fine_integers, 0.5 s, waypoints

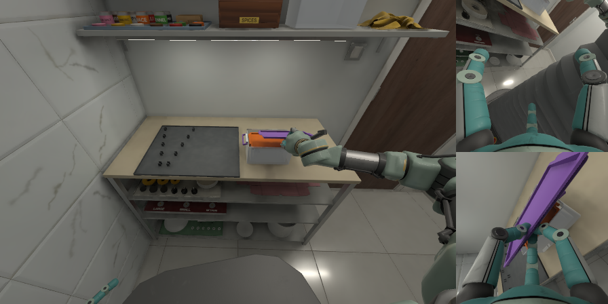R 622 -368 208, 87 -19 -45, -45 8 -89, 0, tips 0 -9 146, 5 4 146, -5 4 146. L 182 217 113, 52 -79 -33, -9 -43 90, 142, tips 0 82 147, 71 -41 147, -71 -41 147. Base. Camera 104 -16 642, 73 -12 -67, -17 -99 0
62229,-36764,20778,-14173,17296,-10725,0,0,-923,14603,522,421,14588,-547,422,14580,18155,21695,11251,19323,2558,6065,14210,0,8198,14659,7106,-4106,14654,-7105,-4105,14655,0,0,0

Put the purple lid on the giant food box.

64769,-31900,20995,-14179,17150,-10737,1451,0,861,13542,-1596,-880,12917,1596,-890,12903,18212,21816,11197,19322,2568,6046,14210,0,8202,14656,7108,-4107,14653,-7108,-4107,14653,32,11,-2
